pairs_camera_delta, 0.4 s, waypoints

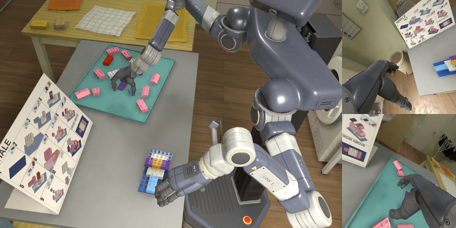R -208 -105 1360, -8 73 68, -93 -30 22, 71, tips 15 3 124, 23 90 125, 7 89 125, -10 40 66, -21 39 60. L 27 208 829, -5 67 74, 99 -7 12, 96, tips 15 12 123, 21 -106 124, 4 -106 125, -13 -107 122, -28 -104 102. Base. Camera 1034, 5 -67 -74

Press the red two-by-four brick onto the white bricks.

R: position x=-34 y=-65 z=+58 rotation rx=-1.9 ry=+16.1 rz=+19.1 grip=-1 thumb thumb_x=+0 thumb_y=+0 thumb_z=+0 index index_x=+0 index_y=+0 index_z=+0 middle middle_x=+0 middle_y=+0 middle_z=+0 ring ring_x=+0 ring_y=+0 ring_z=+0 little little_x=+0 little_y=+0 little_z=+0 | L: position x=+0 y=+0 z=+0 rotation rx=+0.0 ry=+0.0 rz=+0.0 | base forward=+0 left=+0 turn_left=+0.0
